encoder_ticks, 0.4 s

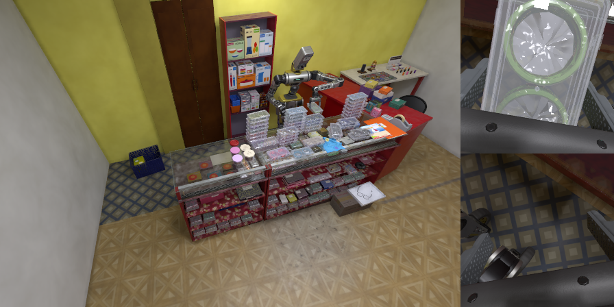R joints -27 9 -11 119 -161 72 -41, 268 -135 747, 25 32 -91, 79 -62 0, 110. L joints 89 42 -98 131 -116 85 95, 378 125 992, 34 2 -94, 6 -100 0, 99. Torso joints 473. Base. Camera 2393 -1140 2359, -73 9 -68, 17 98 -5
1743,2155,1928,3399,211,2867,1587,110,3066,2526,931,3542,727,3019,3127,99,473,0,0,2048

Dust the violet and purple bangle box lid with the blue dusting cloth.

1743,2153,1928,3394,210,2862,1584,110,3030,2538,898,3569,681,2883,2819,93,475,0,0,2048
